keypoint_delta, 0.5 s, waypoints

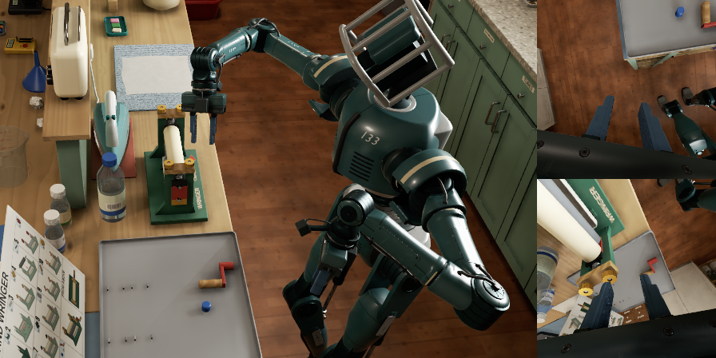R -68 1169 1502, 3 90 -44, 99 -8 -10, 37. L 210 1159 1019, -24 96 -12, 17 16 97, 34. Base. Camera 2286, 6 65 76, 100 -9 0

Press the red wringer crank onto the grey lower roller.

R533545379523505503501526582 L500500500 B500500500
